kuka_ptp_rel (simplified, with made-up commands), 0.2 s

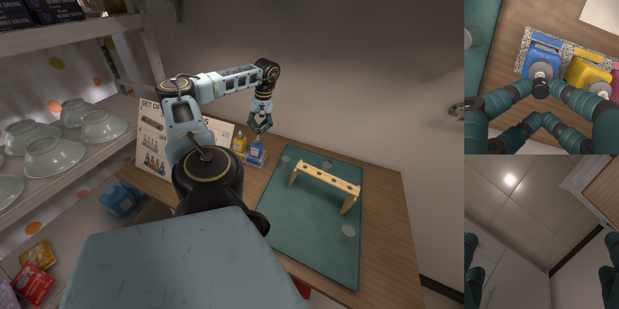R joints 123 31 -108 71 -63 99 128, 536 -188 354, 0 0 -100, 0 100 0, 112, tips 19 -66 131, 19 66 131, -19 66 131, -19 -66 131. L joints 90 105 -89 86 -90 92 141, 303 633 169, -1 -1 -100, -94 34 1, 10, tips 18 12 131, 19 -14 130, -19 -5 131, -19 6 130. Torso joints 717. Base. Head 77 45. Camera 71 82 600, 15 69 -70, 98 -22 0

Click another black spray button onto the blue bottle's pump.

L: PTP_REL {A1 -0.31, A2 -0.07, A3 -0.28, A4 -0.09, A5 0.11, A6 -0.59, A7 -0.02}
L: GRIP(0.0)
